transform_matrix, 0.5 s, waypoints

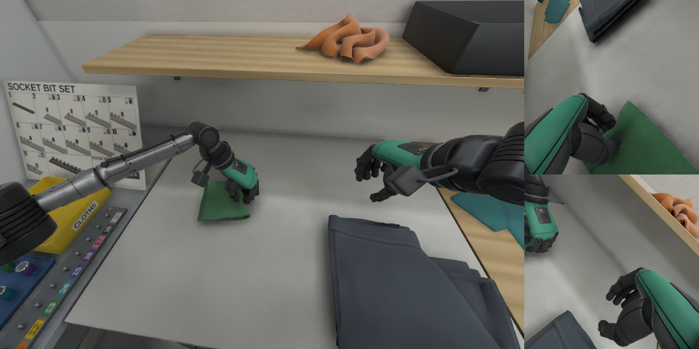R 441 -152 984, 16 6 -99, 93 34 17, 32, tips 15 23 125, 21 70 125, 4 71 125, -13 71 122, -27 72 110. L 502 136 821, 3 22 -98, -9 97 21, 7, tips 16 -39 122, 20 -61 125, 4 -62 125, -13 -57 122, -27 -58 109. Base. Head 8 38. Camera 140 12 1296, 70 11 -71, 14 -99 -2
right matrix: -0.345 0.925 0.157 0.441 0.939 0.340 0.055 -0.152 -0.002 0.166 -0.986 0.984; gripper: 0.032; thumb: 0.015 0.023 0.125; index: 0.021 0.070 0.125; middle: 0.004 0.071 0.125; ring: -0.013 0.071 0.122; little: -0.027 0.072 0.110
left matrix: -0.996 -0.089 0.032 0.502 -0.080 0.973 0.216 0.136 -0.050 0.212 -0.976 0.821; gripper: 0.007; thumb: 0.016 -0.039 0.122; index: 0.020 -0.061 0.125; middle: 0.004 -0.062 0.125; ring: -0.013 -0.057 0.122; little: -0.027 -0.058 0.109
base: 0.000 0.000 0.000
head: 0.140 0.662

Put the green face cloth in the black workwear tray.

right matrix: -0.345 0.926 0.157 0.442 0.939 0.340 0.055 -0.151 -0.003 0.166 -0.986 0.984; thumb: 0.015 0.023 0.124; middle: 0.004 0.070 0.125; ring: -0.012 0.071 0.122
left matrix: -0.996 -0.079 0.032 0.502 -0.073 0.983 0.169 0.141 -0.045 0.166 -0.985 0.835; gripper: 0.000; thumb: 0.018 -0.057 0.115; index: 0.020 -0.048 0.120; middle: 0.004 -0.053 0.122; ring: -0.013 -0.055 0.121; little: -0.027 -0.057 0.109
